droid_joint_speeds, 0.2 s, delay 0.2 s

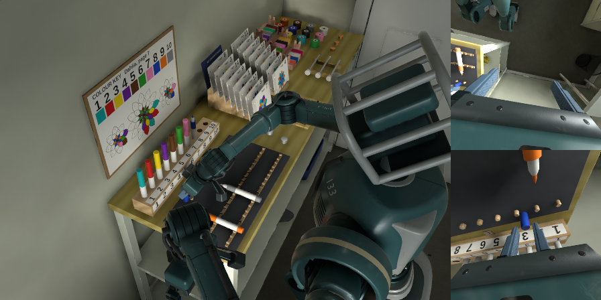R joints 77 15 -90 90 -133 80 -100, 545 -2 46, 51 0 -86, 1 100 1, 28. L joints 8 111 14 127 120 -95 39, 295 342 259, 0 0 -100, 0 100 0, 110. Torso joints 346. Base. Camera 61 661 1022, 33 -63 -70, -88 -47 0

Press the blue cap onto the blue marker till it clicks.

[-0.02, -0.01, -0.02, -0.03, -0.02, -0.03, 0.00, 1.00, -0.01, 0.01, 0.01, -0.01, 0.00, 0.01, 0.00, 0.00, 0.000, 0.000, 0.000, 0.00]
